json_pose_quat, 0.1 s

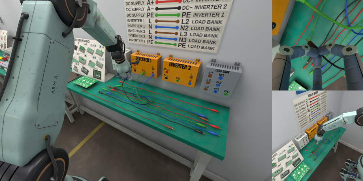R 543 175 107, 29 0 -96, -96 -7 -29, 0, tips 0 -6 130, 9 4 134, -8 4 133. Camera -2 -275 519, 66 47 -58, 55 -84 -6
{"arm": {"position": [0.543, 0.175, 0.107], "rotation": [0.099, -0.724, 0.674, -0.107], "gripper": 0.000, "thumb": [0.000, -0.006, 0.130], "index": [0.009, 0.004, 0.134], "middle": [-0.008, 0.004, 0.133]}}

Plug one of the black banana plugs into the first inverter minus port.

{"arm": {"position": [0.521, 0.176, 0.123], "rotation": [0.089, -0.725, 0.676, -0.097], "gripper": 0.002, "thumb": [0.000, 0.004, 0.123], "index": [-0.010, -0.006, 0.116], "middle": [0.011, -0.006, 0.116]}}
